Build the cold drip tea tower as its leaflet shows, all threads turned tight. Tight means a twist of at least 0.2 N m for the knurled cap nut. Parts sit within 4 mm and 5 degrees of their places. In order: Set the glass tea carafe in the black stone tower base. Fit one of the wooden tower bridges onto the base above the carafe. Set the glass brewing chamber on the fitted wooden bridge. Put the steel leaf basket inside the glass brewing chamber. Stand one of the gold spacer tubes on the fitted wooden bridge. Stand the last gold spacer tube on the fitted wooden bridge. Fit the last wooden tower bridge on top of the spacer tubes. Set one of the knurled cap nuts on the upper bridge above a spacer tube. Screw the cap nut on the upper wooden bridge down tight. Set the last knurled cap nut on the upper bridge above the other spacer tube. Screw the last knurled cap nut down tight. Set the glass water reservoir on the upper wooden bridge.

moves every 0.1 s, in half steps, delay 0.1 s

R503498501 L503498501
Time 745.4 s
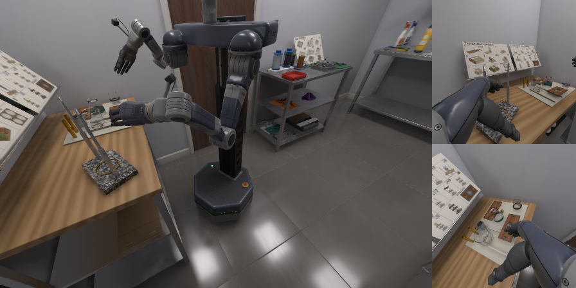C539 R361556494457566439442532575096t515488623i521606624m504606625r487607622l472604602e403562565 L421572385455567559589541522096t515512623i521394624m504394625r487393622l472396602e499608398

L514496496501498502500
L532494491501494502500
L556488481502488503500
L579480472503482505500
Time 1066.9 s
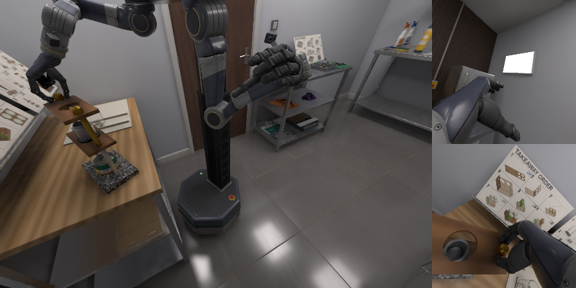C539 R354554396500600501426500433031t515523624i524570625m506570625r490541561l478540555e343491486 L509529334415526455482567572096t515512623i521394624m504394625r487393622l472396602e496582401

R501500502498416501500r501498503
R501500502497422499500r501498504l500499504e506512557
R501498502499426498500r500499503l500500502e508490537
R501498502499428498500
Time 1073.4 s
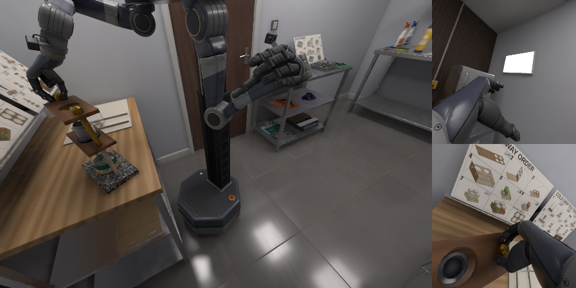C539 R354554396500600501407500464030t515524624i524569625m506570625r490542558l478541552e345486474 L509529334414526455482567572096t515512623i521394624m504394625r487393622l472396602e496582401

R499500505500400500500r500499506l501499505e481554609
R498500504500402500500t499500500l500500503
R501500502500410500500t500501500i500501500r500500504l500500503
R501500502497420499500t500502500e503530556
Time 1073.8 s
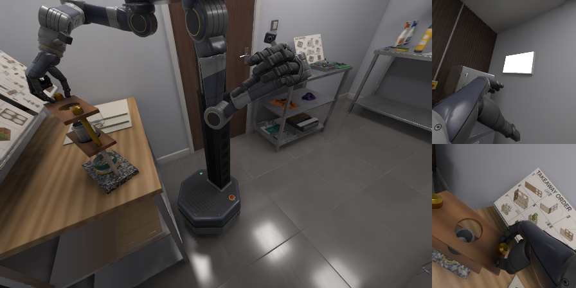C539 R354554396499600501455500411033t515522624i524570625m506571625r490541564l478540557e343496495 L509529334415526455482567572096t515512623i521394624m504394625r487393622l472396602e496582401

R501500502497424499500r500500502l500500501
R498500501499426498500l501500501
R498500501499426498500
R499500503500420500500e494548482
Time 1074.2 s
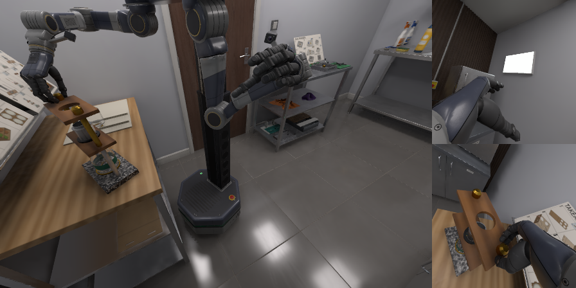C539 R354554396500600500510500401032t515523624i524570625m506571625r490541566l479540558e343506500 L509529334415526455482567572096t515512623i521394624m504394625r487393622l472396602e496582401

R501500502500412500500l500499501
R501500502500406500500e494538443
R503500501500402500500
R503498501498398501500e499508408
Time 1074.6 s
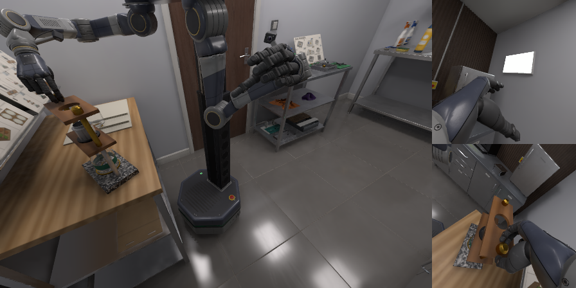C539 R354554396500600500572500431032t515523624i524570625m506571625r490541566l479539559e341513488 L509529334415526455482567572096t515512623i521394624m504394625r487393622l472396602e496582401

R503500501500398500500
R501498502501408502500e510486403
R501498502501430502500
R501498502501458502500
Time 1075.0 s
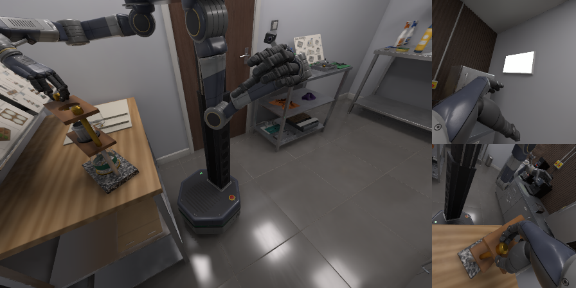C539 R354554396501600499600499491032t515523624i524570625m506571625r490541566l479539559e343512469 L509529334415526455482567572096t515512623i521394624m504394625r487393622l472396602e496582401

R502498503501482502500
hold
hold
hold
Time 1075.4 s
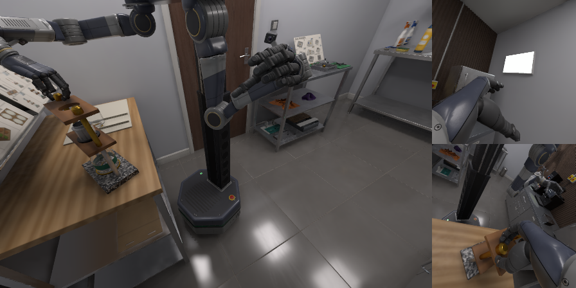C539 R354554396501600500600499499032t515523624i524570625m506571625r490541566l479539559e343511466 L509529334415526455482567572096t515512623i521394624m504394625r487393622l472396602e496582401

hold
Rt500502500i500498500m500497500
Rt500505500i500496500m500495500
Ri500496500m500495500
Rt500504500i500496500m500495500
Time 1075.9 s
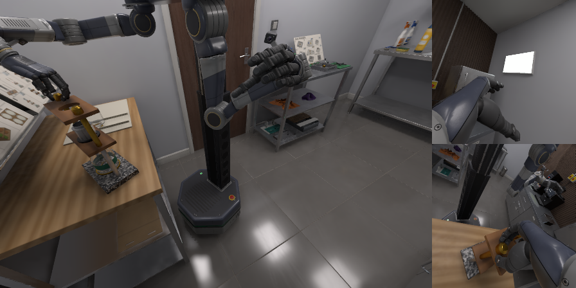C539 R354554396500600500600500499025t515527624i524567625m506566625r490541566l479539559e343511466 L509529334415526455482567572096t515512623i521394624m504394625r487393622l472396602e496582401

Rt500499500i500496500m500495500
Rt500499500i500496500m500495500
Ri500498500m500500499
Rt500506499m500498499
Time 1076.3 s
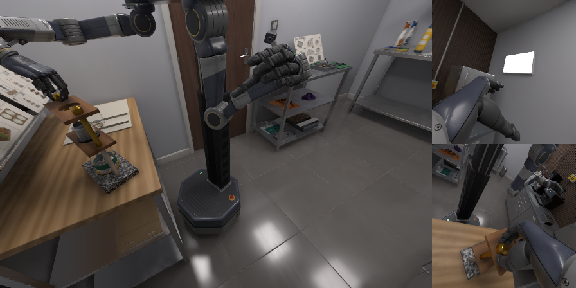C539 R354554396500600500600500499022t515526625i524564625m506563626r490541566l479539559e343511466 L509529334415526455482567572096t515512623i521394624m504394625r487393622l472396602e496582401

Rt501512497i499496498m500495497r500500497l500500498
Rt501512497l501500497
Ri499495498m500494498r500500497
R502500503498516501500t501511497r500500497l501501497
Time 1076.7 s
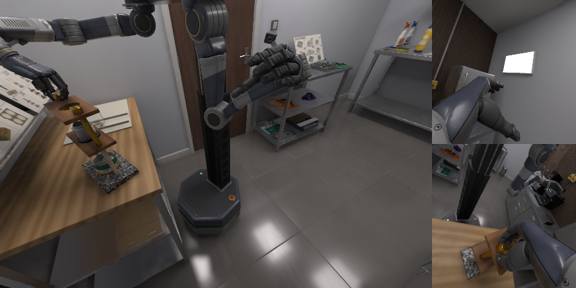C539 R354554396500600500600500499019t515529624i524564625m506562625r490540563l479539557e343511466 L509529334415526455482567572096t515512623i521394624m504394625r487393622l472396602e496582401

R502498503498538501500i499494499e491504540
R500498504500566500500t501512497r500500497l500500498
R500500504500592500500m500494498r500500497l500500498e489508592
R502500503500602500500t502514496i499493498m500493497l500500498
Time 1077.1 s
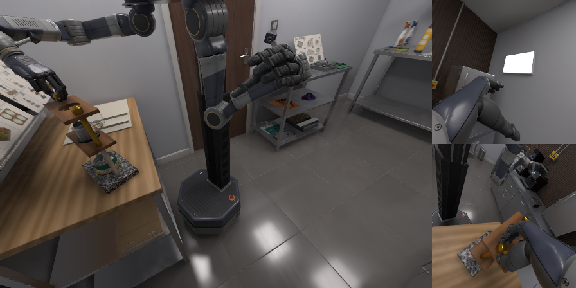C539 R354554396499600500588501453019t514529624i524563625m506562625r491540559l479540554e341513480 L509529334415526455482567572096t515512623i521394624m504394625r487393622l472396602e496582401

R501500502497604499500t503516496m499492497r499501497l500501498e500490595
R501500502497598499500
R503498501498592501500l500501499e506448561
R503500501500586500500e508420542
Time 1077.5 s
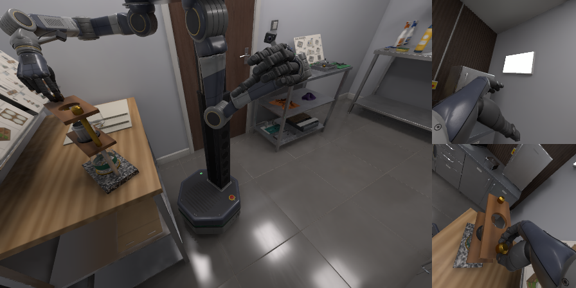C539 R354554396499600500532500405018t514529624i524563625m505561625r490541557l478541552e342507497 L509528334415526455482567572096t515512623i521394624m504394625r487393622l472396602e496582401

R503500501499578498500r500502499l500501499
R505500501500572500500e507446500
R504500500500572500500e499486487
R504500500500576500500e494500471
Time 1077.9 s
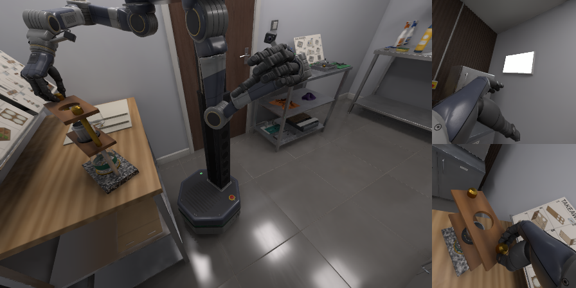C539 R354554397500600501476500403018t513529624i524563625m505561625r490543556l478542551e344495499 L509529334415526455482567572096t515512623i521394624m504394625r487393622l472396602e496582401

R504500500498578501500
R504500500499586503500
R503500498501596502500t505516495i499492497e501472407
R503500498500602500500
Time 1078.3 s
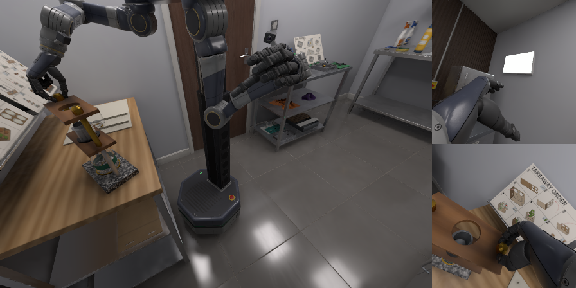C539 R354554397500600500422500438018t513530624i524563625m505561625r490543556l478542551e343491485 L509528334415526455482567572096t515512623i521394624m504394625r487393622l472396602e496582401

R501500497501604502500e514492385
R501500497503604501500
R502500499503604501500e531488396
R502500499501586502500e534472420
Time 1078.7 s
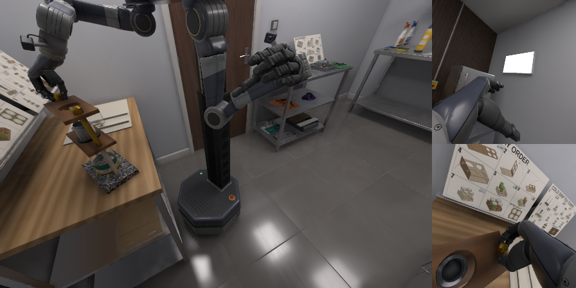C539 R354554397501600500401501512018t513529624i524563624m505561625r490543556l478542551e347490462 L509529334415526455482567572096t515512623i521394624m504394625r487393622l472396602e496582401

R502500499501560502500t507516495i498493498e529476446
R502500499501534502500
hold
hold
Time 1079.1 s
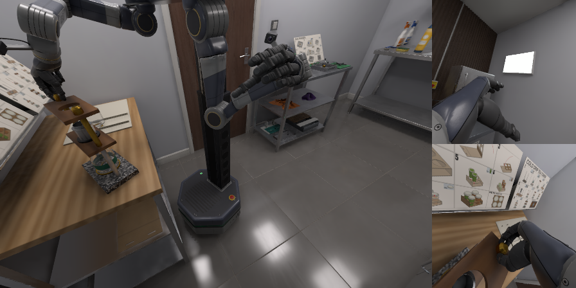C539 R354554397500600501408499540018t514530624i524563625m505562625r490543556l478542551e350487455 L509529334415526455482567572096t515512623i521394624m504394625r487393622l472396602e496582401

hold
R499500498500498500500t506514496i499493498m500493497
R499500498500490500500t503506499i499497499m500497499
R499500498500470500500t500499500i500501500m500501500e495488519
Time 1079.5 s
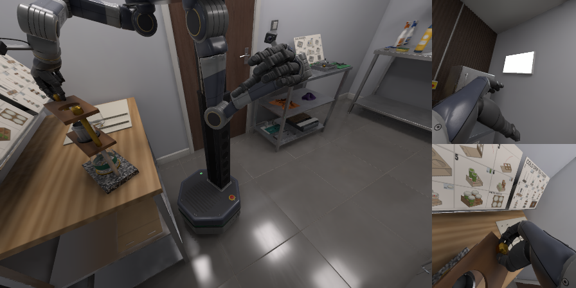C539 R354554397500600500407499537018t514529624i523564625m505562625r490543556l478542551e350487456 L509529334415526455482567572096t515512623i521394624m504394625r487393622l472396602e496582401

R499500498500448500500t500498500i500502500m500502500
R500500500500424500500t500497500i500503500m500503500e484482560
R501502502502404499500t500497500i500504500m500503500e474502585
R503502505502398499500t500496500m500506500r500499502l500499501e466534604
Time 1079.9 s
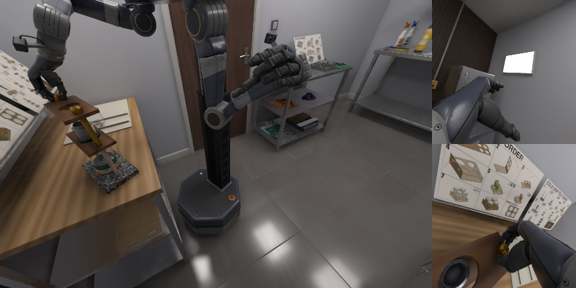C539 R354554396500600500401500483024t515527624i523567625m505565625r490543556l478542551e346484469 L509529333414526455482567572096t515512623i521394624m504394625r487393622l472396602e496582401

R501500506500398500500t499495500i500503500m501507500r500499504l501498505e470556611
R500500504500398500500m501506500r500497505l500499504
R500500504500402500500t500498500i501502500m502504500r500499506l501498504
R501500502498410501500t501500500m501501500l501498503e500530579
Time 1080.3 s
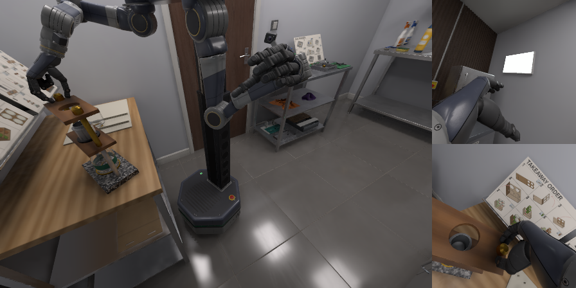C539 R354554396500600501440501420034t514522624i523570625m506572625r490540562l478540555e343494491 L509528334415526455482567572096t515512623i521394624m504394625r487393622l472396602e496582401

R500500500498418501500m500499500r500501503l501499503
R500500500500424500500t500503500r500500503l500500503
R499500503499424498500t500509499i499497500m499496499r500499500l500501500
R499500503499424498500t501515497i499493499m500494498r500500497l501501498e498552504 Le500498500
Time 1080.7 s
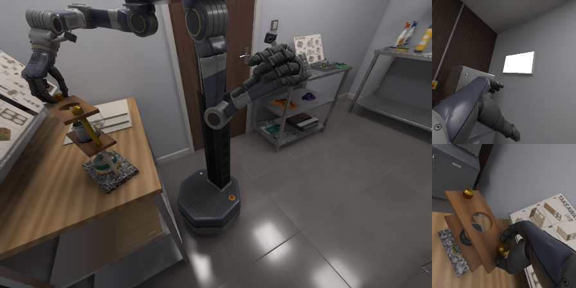C539 R354554396500600500496500400030t515526624i524570625m506571625r490541565l479539559e343502500 L509529334415526455482567572096t515512623i521394624m504394625r487393622l472396602e496582401

R499500503500420500500t501515497i499492499m500493498r500500497e494544482
R500500500498414501500t500509498i500495499m500496499r500500497l501500497
R501500497500406500500t499503500i500499500m500500501r500500497e494542443
R501500497500400500500t498499500i500501500m500502501l500500498
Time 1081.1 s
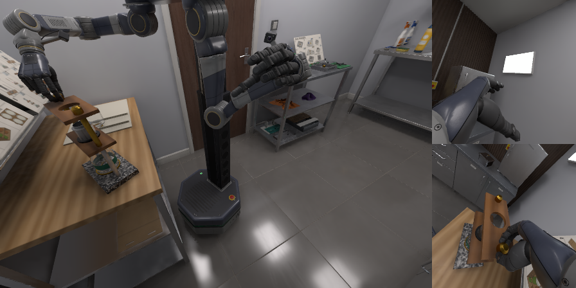C539 R354554397500600499558500418020t517531623i524565624m506566624r490540561l479539555e342512492 L509528334415526455482568572096t515512623i521394624m504394625r487393622l472396602e496582401

R502500496500398500500t498495501i500503501m500503502r500501498l500501499e499506408
R503500498501398502500m500503501r500501501l500501501
R504498502501406502500r500500503l500500502
R503500505503430501500t499497500i500503500m500502500r500499506l500499505e513490423
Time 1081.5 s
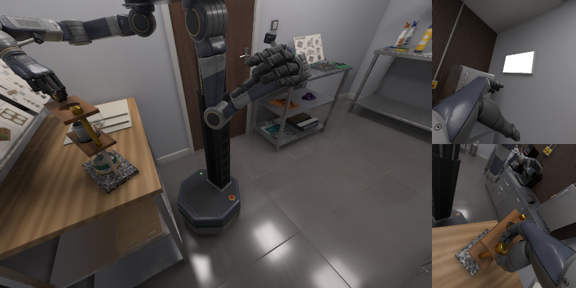C539 R354554396501600498598499479027t516526624i523568625m506569625r490541561l479540555e342513472 L509529333415526455482567572096t515512623i521394624m504394625r487393622l472396602e496582401

R503500505503456501500t499497500i500503500m500501500
R500500504501480502500t499497500r500500502
Rt499497500r500500501
hold
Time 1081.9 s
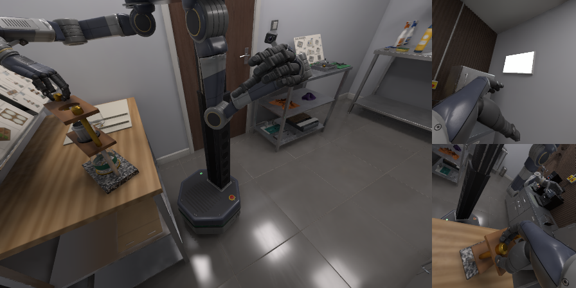C539 R354554396501600499600499499032t515523624i523571625m506570625r490540566l479539559e343512466 L509529334415526455482567572096t515512623i521394624m504394625r487393622l472396602e496582401

R501500502
Rt500500501
Rt500502500i500498500m500497500
Rt500505500i500495500m500495500
Rt500506500m500495500
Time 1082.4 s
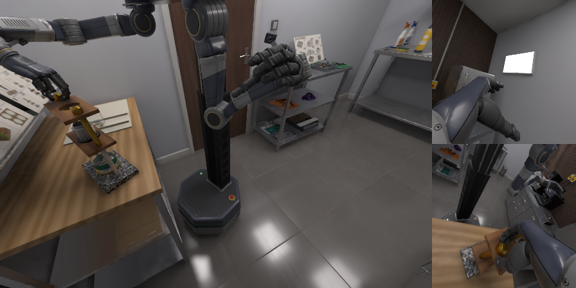C539 R354554396500600499600500499030t515523625i524569625m506568625r490540566l479539559e343511466 L509529334415526455482567572096t515512623i521394624m504394625r487393622l472396602e496582401

Ri500495500m500495500
Rt500506500i500495500m500495500
Rt500506500i500499500m500495500
Rt500507500i500501500m500500499
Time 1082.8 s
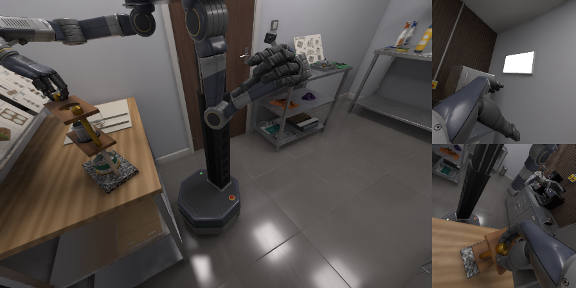C539 R354554396500600499600500499021t515528625i524565626m506563626r490540566l479539559e343511466 L509529334415526455482567572096t515512623i521394624m504394625r487393622l472396602e496582401

Rt500504499i500497499m500498499
Rt501511497i499493499m500495498r500500498l500500499
Rt501516495i499490498m500491497r500500497l500500497
Rt502518494i499490497m499490496l501500497
R502502503500516500500t502519494i498490497m499490496r500500497
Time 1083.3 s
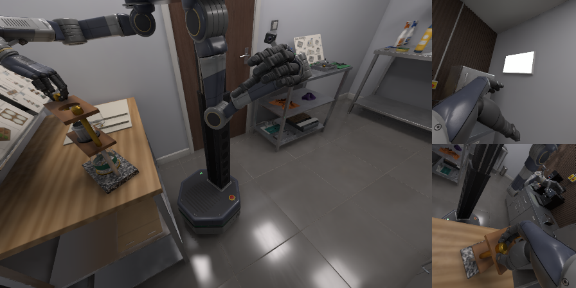C539 R354554396500600499600500499018t515530625i524563626m506562625r490540564l479539557e343511466 L509529334415526455482567572096t515512623i521394624m504394625r487393622l472396602e496582401

R502502503500540500500r500500497l501501498e491506536
R500502504500568500500m500491497l500500498
R499502503499592498500r500500497l500500498e488506590
R499502503499602498500l500500498
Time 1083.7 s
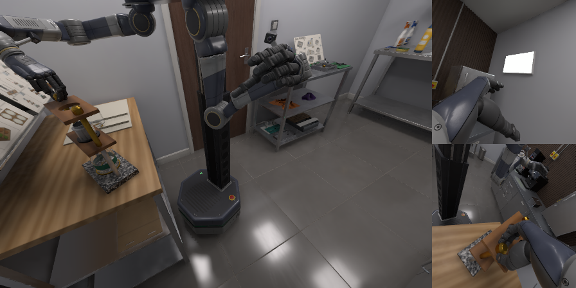C539 R354554396500600500588500453017t514530625i524563625m506561625r491540560l479539554e341513480 L509529334414526455482567572096t515512623i521394624m504394625r487393622l472396602e496582401

R502502503500604500500r500500497l500501498
R502502503500600500500e505478583
R501502502497594499500e506444566 Le498498501
R501502502497586499500t504519494r499501499l500501499e509422543
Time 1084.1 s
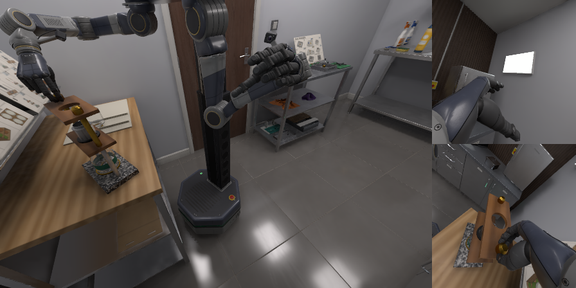C539 R354554396499600500533500406017t514529625i524563625m506561625r491540558l479540552e342506497 L509529334415526455482567572096t515512623i521394624m504394625r487393622l472396602e495582401

R504502502500580500500
R504502502500576500500e507446500
R504502502499574498500r500501499l500501499e499488491
R504502502499576498500e495502473
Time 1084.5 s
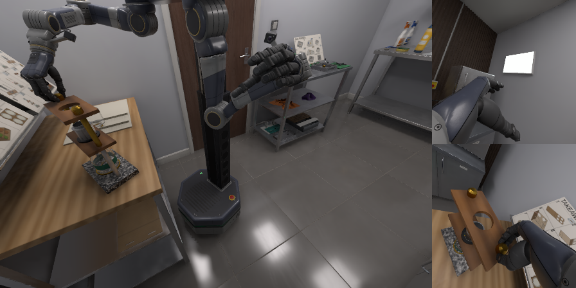C539 R354554397500600501475500403017t514530625i524563625m506561626r490541557l478541551e344495499 L509529334415526455482567572096t515512623i521394624m504394625r487393622l472396602e496582401

R504502502498578501500
R504502502501586502500t505519494r500502499
R504502500500596500500e501476407
R504502500500602500500
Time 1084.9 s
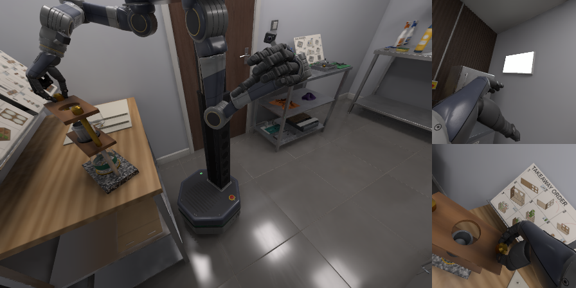C539 R354554397500600500422500438017t514530625i524563626m506561626r490543556l478542551e343492485 L509528334415526455482567572096t515512623i521394624m504394625r487393622l472396602e496582401

R503502501501604502500e514492385
R502502499501606502500
R502504499501604502500e531488396
R503502501500586500500e536472419
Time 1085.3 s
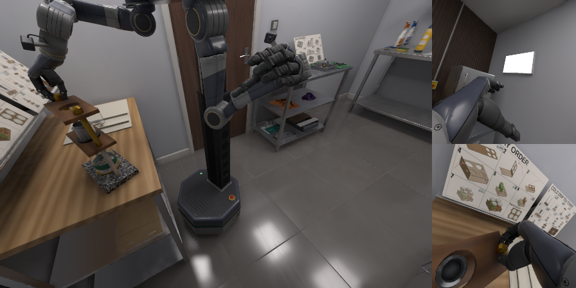C539 R354554397500600500401500511017t513530624i523563626m506562626r490543556l478542551e347490462 L509529334415526455482567572096t515512623i521394624m504394625r487393622l472396602e496582401

R503502501500560500500e526478450
R503502501500534500500
Re508494486
hold
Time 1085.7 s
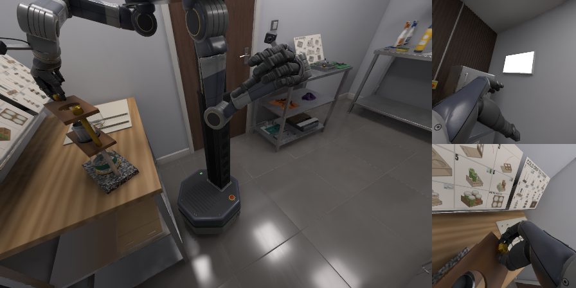C539 R354554397500600500408500539017t513530624i523563626m506562626r490543556l478542551e350486455 L509529334415526455482567572096t515512623i521394624m504394625r487393622l472396602e496582401

R502502499500502500500
hold
Rt506517495
R502502499500498500500t503508498i500496499m500496498
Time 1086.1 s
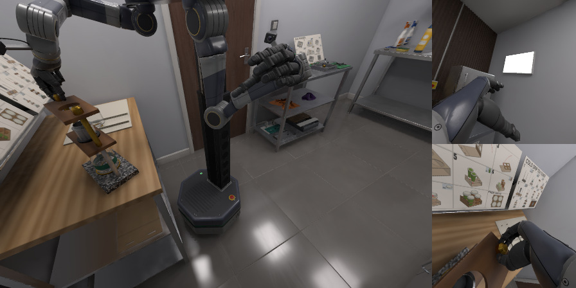C539 R354554397500600501408500540017t513530624i523563626m506562626r490543556l478542551e350486455 L509529334415526455482567572096t515512623i521394624m504394625r487393622l472396602e496582401

R502502499500492500500t500499500i500501500m500501500
R502502499500476500500t500498500i500502500m500502500
R502502499500454500500t500497500i500503500m500503500
R501502502500430500500t500496500i500504500m500503500e484484556
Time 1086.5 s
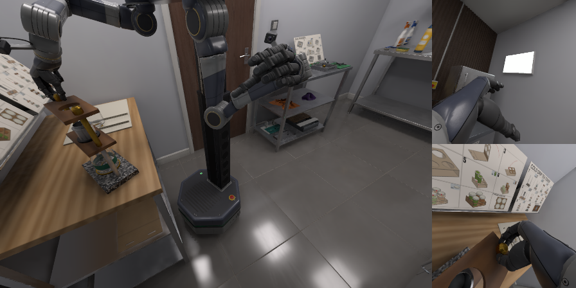C539 R354554396500600501402499522022t514528624i524565626m506565626r490543556l478542551e349485458 L509529334415526455482567572096t515512623i521394624m504394625r487393622l472396602e496582401

R502504503499410498500t500493500i500507500m500507500r500499502l500499501
R503504505500400500500t500493500i500506500m500507500r500498506l501498505e468522600
R501504506500396500500t500494500i500505500m501507500r500499504l500499503e466558611
R500502504500398500500t500496500m501504499r500497504l501499505
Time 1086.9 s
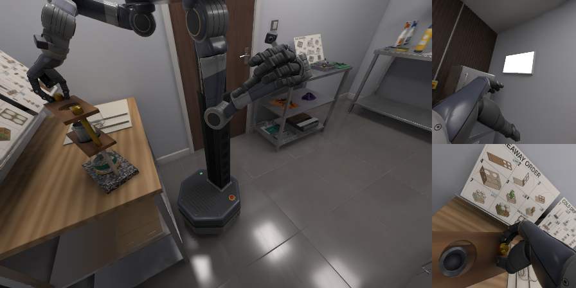C539 R354554396499600501417500444036t515521624i523573625m506572625r490541560l478540555e344489479 L509529334415526455482567572096t515512623i521394624m504394625r487393622l472396602e496582401

R500502504500400500500r500498504l500499504
R501502502499406498500t500500501r500499505l501499505
R503502501499416498500t500508499i500496499m499496499r500501503l500500502
R503502501500422500500t501515497i500493499m499493499r500501499l500500498
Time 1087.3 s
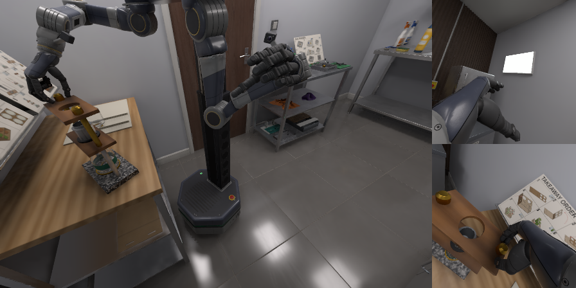C539 R354554396500600500464500407036t516521625i523572625m507573624r490540565l479539559e343497497 L509529334415526455482567572096t515512623i521394624m504394625r487393622l472396602e496582401

R499502503498424501500t500518495i499492498m499492498r500500497l501500497
R498502501497424499500t501513497i500494499m500494499r500500497e499550510
R498500501499422498500t498493502i501504502m501503502r500500502l500500502e496540489 Le500502500
R497500499500414500500t497490502r500500502l500500502
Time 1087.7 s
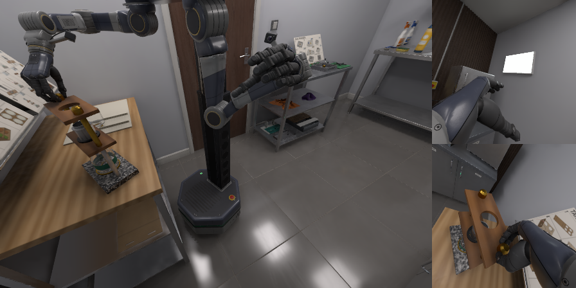C539 R354554397499600500521500402021t518530623i523566624m506567624r490540563l479539557e343506499 L509528334415526455482567572096t515512623i521394624m504394625r487393622l472396602e496582401

R498500497500408500500t496489502i501507502m500505502r500500502e494546446
R503502498500402500500m500502501r500500502l500500501
R505504501500398500500t499500500e498512413
R505504504502396499500t500503500m500499500
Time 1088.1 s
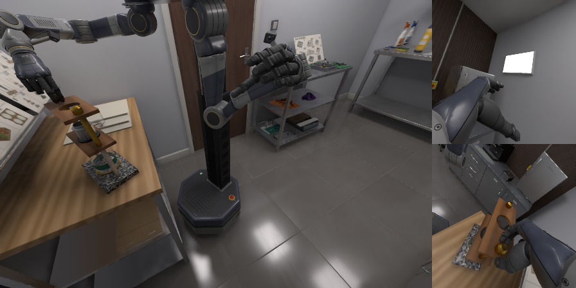C539 R354554396500600498581499441036t514520625i524571626m506571626r490540566l479539559e341513484 L509529334415526455482567572096t515512623i521394624m504394625r487393622l472396602e496582401

R503504505503400501500t501503499m500499499
R503502505501422502500i500501499e512492418
R500502504501450502500
R500502504503474501500i500500499
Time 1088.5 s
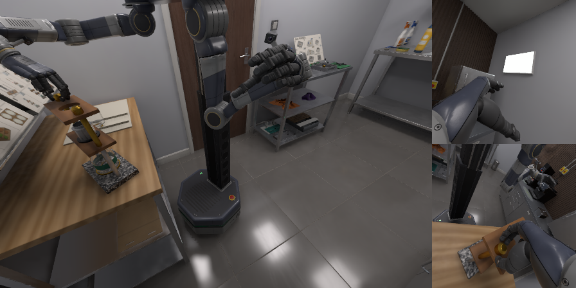C539 R354554396501600499600499495033t515523624i524573625m506570625r490540566l479539559e343512467 L509529333415526455482567572096t515512623i521394624m504394625r487393622l472396602e496582401

Ri500499500
R500502504i500498500
Ri500498500
Rt500500501i500498500
hold
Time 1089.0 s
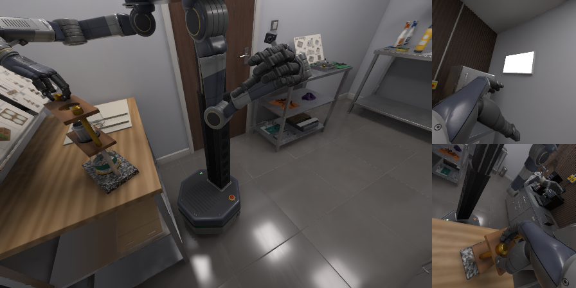C539 R354554396501600499600499499032t515523624i524571625m506570625r490540566l479539559e343512466 L509529334415526455482567572096t515512623i521394624m504394625r487393622l472396602e496582401

hold
hold
R501502502500500500500
Rt500499500
hold
hold
hold
hold
hold
hold
Rt500499500
hold
hold
Rt499498500
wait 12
Rt499499501
hold
hold
hold
hold
hold
hold
hold
hold
Rt500498499
hold
hold
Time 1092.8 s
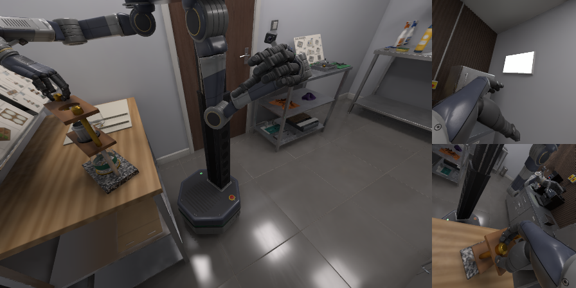C539 R354554396500600499600500499032t515523624i524570625m506570625r490540566l479539559e343512466 L509529334415526455482567572096t515512623i521394624m504394625r487393622l472396602e496582401

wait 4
Rt500500501
hold
Rt500501501
hold
hold
hold
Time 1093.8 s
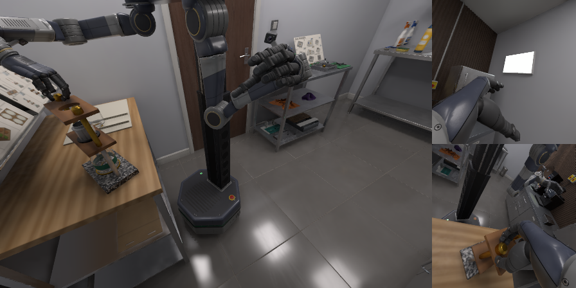C539 R354554396500600499600500499032t515523625i524570625m506570625r490540566l479539559e343511466 L509529334415526455482567572096t515512623i521394624m504394625r487393622l472396602e496582401

R500502504500504500500
R500502504500522500500e494502522
R501502502500544500500
R500502504500572500500e488510570
R500502507500596500500
